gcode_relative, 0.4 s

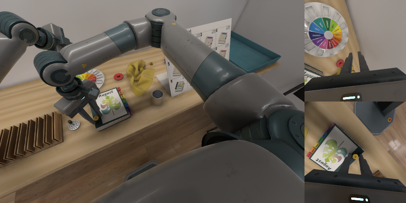R 444 78 54, 0 0 -100, -59 81 0, 31. L 762 35 161, 52 -45 -73, 75 -16 64, 22. Base. Head -27 54. Camera 121 -32 505, 52 -26 -81, -45 -89 0

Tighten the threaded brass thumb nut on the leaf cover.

T1 G91 G1 X-0.3 Y0.2 Z0.1 A0.0 B0.1 C29.2 S31.5
